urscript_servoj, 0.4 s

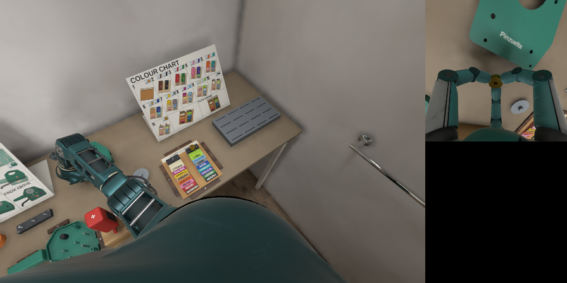R joints -62 42 55 29 -77 105, 322 520 45, 20 3 -98, 66 -75 11, 19, tips 0 -19 136, 15 9 136, -15 9 135. Torso joints 737. Base. Head 9 57. Camera 98 12 758, 53 8 -84, 15 -99 0
servoj([-1.0856, 0.7374, 0.9554, 0.5044, -1.3494, 1.8392])
rq_move(221)
set_thumb([0.000, -0.019, 0.136])
set_index([0.015, 0.009, 0.136])
set_middle([-0.015, 0.009, 0.135])
set_torso([0.737])
set_base([0.000, 0.000, 0.0000])
set_head([0.1548, 1.0005])

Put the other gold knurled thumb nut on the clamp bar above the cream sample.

servoj([-0.9739, 0.6268, 1.2022, 0.4534, -1.6998, 1.0627])
rq_move(247)
set_thumb([0.000, -0.016, 0.134])
set_index([0.011, 0.006, 0.133])
set_middle([-0.011, 0.006, 0.133])
set_base([0.000, 0.000, 0.0002])
set_head([0.1520, 0.9998])
